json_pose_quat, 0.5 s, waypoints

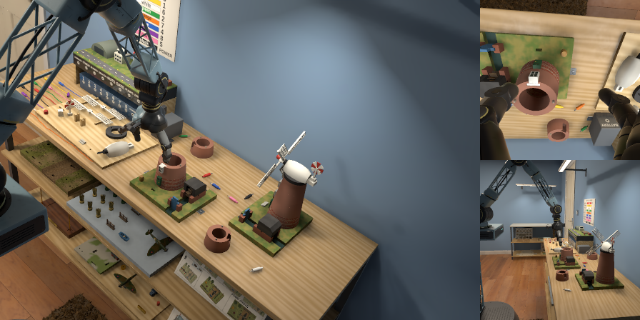R 673 40 176, 13 5 -99, 0 100 5, 123, tips 0 -75 176, 30 125 157, 0 70 178, -30 124 157. Base. Camera -250 -865 1106, 70 41 -58, 60 -78 18
{"arm": {"position": [0.673, 0.040, 0.176], "rotation": [0.063, 0.004, 0.998, 0.025], "gripper": 0.123, "thumb": [0.000, -0.075, 0.176], "index": [0.030, 0.125, 0.157], "middle": [0.000, 0.070, 0.178], "ring": [-0.030, 0.124, 0.157]}, "base": [0.000, 0.000, 0.000]}

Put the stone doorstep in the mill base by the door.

{"arm": {"position": [0.665, 0.119, 0.176], "rotation": [0.051, 0.009, 0.998, 0.023], "gripper": 0.089, "thumb": [0.000, -0.062, 0.176], "index": [0.030, 0.125, 0.156], "middle": [0.000, 0.048, 0.178], "ring": [-0.030, 0.125, 0.157]}}
